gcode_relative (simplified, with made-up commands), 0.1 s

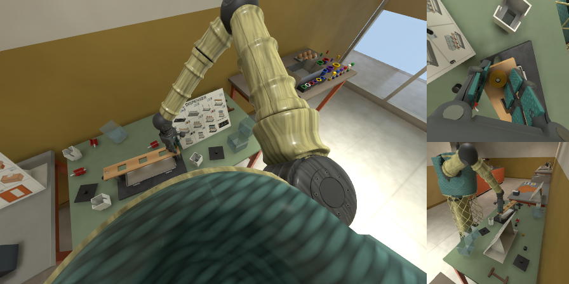R 594 -91 912, 1 0 -100, -65 76 0, 38. Base. Head -34 57. Camera 108 -40 1636, 45 -30 -84, -56 -83 0

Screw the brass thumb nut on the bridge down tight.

G91 G1 X0.6 Y0.2 Z0.3 A0.2 B0.0 C11.2 S38.3
